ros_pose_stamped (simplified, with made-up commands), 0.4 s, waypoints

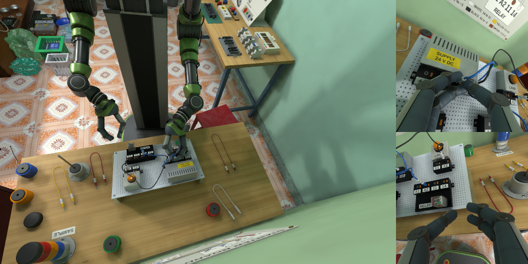R 332 -102 82, 77 23 -59, 18 -97 -14, 16, tips 0 -17 146, 12 16 147, -12 16 146. L 451 142 113, 89 -9 -44, 11 -91 41, 0, tips 0 6 144, 12 -7 145, -12 3 142. Base. Camera 733 119 801, -49 16 -86, 9 99 13
right_pose: {position: {x: 0.3323, y: -0.1020, z: 0.0824}, orientation: {x: -0.891, y: -0.051, z: -0.439, w: 0.102}}
right_gripper: {position: 0.0156}
right_thumb: {thumb_x: 0.0000, thumb_y: -0.0168, thumb_z: 0.1456}
right_index: {index_x: 0.0115, index_y: 0.0163, index_z: 0.1467}
right_middle: {middle_x: -0.0115, middle_y: 0.0155, middle_z: 0.1463}
left_pose: {position: {x: 0.4507, y: 0.1424, z: 0.1134}, orientation: {x: 0.835, y: 0.157, z: 0.506, w: 0.149}}
left_gripper: {position: 0.0000}
left_thumb: {thumb_x: 0.0000, thumb_y: 0.0065, thumb_z: 0.1439}
left_index: {index_x: 0.0115, index_y: -0.0074, index_z: 0.1454}
left_middle: {middle_x: -0.0115, middle_y: 0.0031, middle_z: 0.1418}
base: {forward: 0.0000, left: 0.0000, turn_left: 0.000}

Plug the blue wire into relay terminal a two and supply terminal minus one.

right_pose: {position: {x: 0.3329, y: -0.1018, z: 0.0822}, orientation: {x: -0.892, y: -0.051, z: -0.438, w: 0.101}}
right_gripper: {position: 0.0160}
right_thumb: {thumb_x: 0.0000, thumb_y: -0.0175, thumb_z: 0.1456}
right_index: {index_x: 0.0115, index_y: 0.0167, index_z: 0.1468}
right_middle: {middle_x: -0.0115, middle_y: 0.0156, middle_z: 0.1463}
left_pose: {position: {x: 0.4537, y: 0.1444, z: 0.1054}, orientation: {x: 0.836, y: 0.158, z: 0.503, w: 0.148}}
left_thumb: {thumb_x: 0.0000, thumb_y: -0.0185, thumb_z: 0.1289}
left_index: {index_x: 0.0115, index_y: 0.0224, index_z: 0.1266}
left_middle: {middle_x: -0.0115, middle_y: 0.0163, middle_z: 0.1332}
base: {forward: 0.0002, left: 0.0001, turn_left: 0.000}
